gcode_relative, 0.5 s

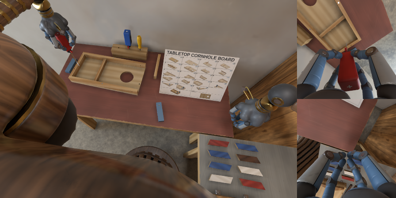R 493 -306 159, 0 0 -100, -16 -99 0, 11, tips 0 -15 179, 16 0 179, 0 15 179, -16 0 179. L 500 743 270, -2 3 -100, -93 -36 1, 47, tips 0 32 178, 27 -5 176, -8 -35 178, -40 5 178. Base. Camera 93 28 877, 41 18 -90, 41 -91 0

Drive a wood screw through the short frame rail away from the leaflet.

T1 G91 G1 X0.3 Y0.2 Z-0.1 A0.0 B0.0 C0.0 S10.8
T2 G91 G1 X-19.4 Y31.4 Z-16.4 A-0.4 B-0.1 C2.5 S31.7
